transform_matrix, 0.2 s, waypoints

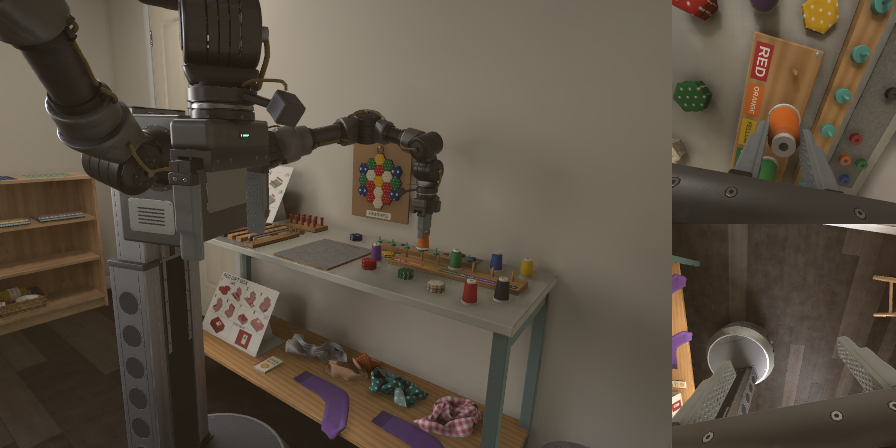R 426 -468 1115, 0 0 -100, 0 -100 0, 110. L 534 482 909, 0 0 -100, 31 95 0, 32. Base. Camera 678 -840 1226, -31 92 -22, 95 33 2
right matrix: 1.000 -0.001 0.000 0.426 -0.001 -1.000 0.000 -0.468 0.000 0.000 -1.000 1.115; gripper: 0.110
left matrix: -0.951 0.309 -0.002 0.534 0.309 0.951 0.001 0.482 0.003 0.001 -1.000 0.909; gripper: 0.032
base: 0.000 0.000 0.000

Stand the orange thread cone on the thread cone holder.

left matrix: -0.951 0.310 -0.002 0.534 0.310 0.951 0.001 0.482 0.002 0.000 -1.000 0.906; gripper: 0.025
